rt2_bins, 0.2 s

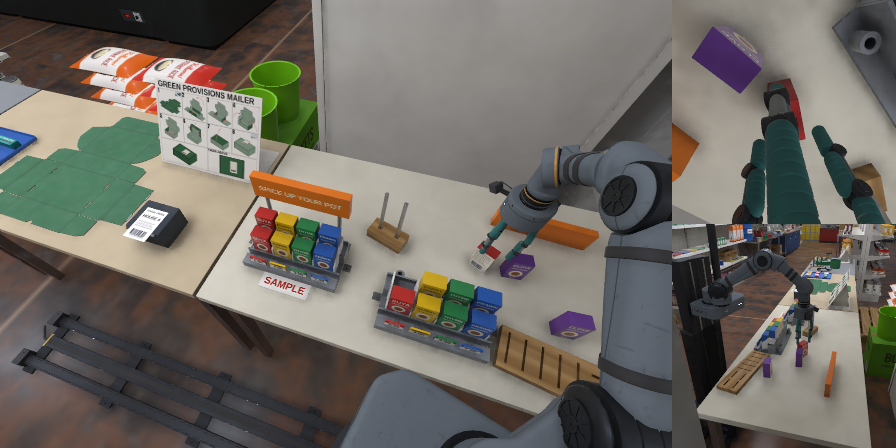R 608 61 111, 0 0 -100, -96 -26 0, 62. Base. Camera 2 207 816, 50 31 -81, 52 -85 0

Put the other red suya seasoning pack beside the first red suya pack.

0 128 130 118 128 128 127 131 128 128 128
